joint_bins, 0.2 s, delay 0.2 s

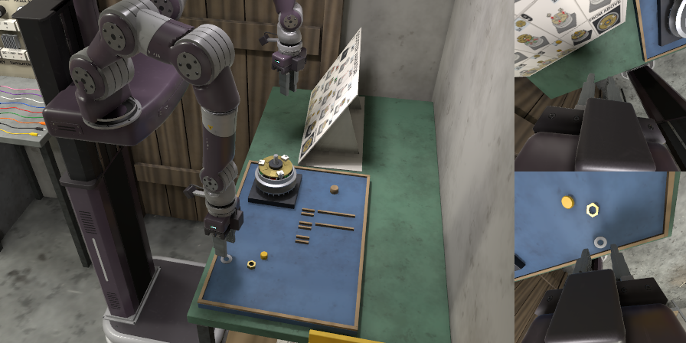R joints 17 42 43 100 -2 -5 -6, 328 -270 923, 0 0 -100, -15 -99 0, 38. L joints 10 29 25 110 0 16 -45, 387 246 1054, -1 0 -100, -57 -82 0, 22. Torso joints 899. Base. Camera 601 -1057 1849, -18 74 -65, 98 22 -2

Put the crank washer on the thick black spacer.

128 128 128 128 128 128 128 102 128 128 128 128 128 128 128 59 128 128 128 128
